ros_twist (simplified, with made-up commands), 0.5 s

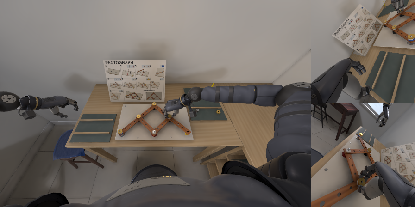R 443 -152 69, 0 -1 -100, 23 97 -1, 16, tips 15 32 123, 25 63 125, 4 63 125, -10 40 59, -21 40 54. L 501 412 152, 0 0 -100, -74 68 0, 41, tips 15 -19 124, 24 -75 125, 6 -75 125, -10 -40 65, -21 -39 59. Base. Head -9 53. Camera 123 -11 641, 60 -9 -80, -15 -99 0

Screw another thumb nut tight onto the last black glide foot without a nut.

right_twist: {linear: {x: -0.004, y: 0.001, z: 0.000}, angular: {x: 0.00, y: -0.01, z: -1.09}}
right_gripper: {position: 0.001}
right_thumb: {thumb_x: 0.000, thumb_y: 0.000, thumb_z: 0.000}
right_index: {index_x: 0.000, index_y: 0.000, index_z: 0.000}
right_middle: {middle_x: 0.000, middle_y: 0.000, middle_z: 0.000}
right_ring: {ring_x: -0.001, ring_y: 0.002, ring_z: -0.005}
right_little: {little_x: -0.001, little_y: 0.002, little_z: -0.002}
left_twist: {linear: {x: 0.000, y: 0.000, z: 0.000}, angular: {x: 0.00, y: 0.00, z: 0.00}}
left_gripper: {position: 0.041}
left_thumb: {thumb_x: 0.000, thumb_y: 0.000, thumb_z: 0.000}
left_index: {index_x: 0.000, index_y: 0.000, index_z: 0.000}
left_middle: {middle_x: 0.000, middle_y: 0.000, middle_z: 0.000}
left_ring: {ring_x: 0.000, ring_y: 0.000, ring_z: 0.000}
left_little: {little_x: 0.000, little_y: 0.000, little_z: 0.000}
cmd_vel: {linear: {x: 0.000, y: 0.000}, angular: {z: 0.000}}
head: {pan: 0.00, tilt: 0.00}
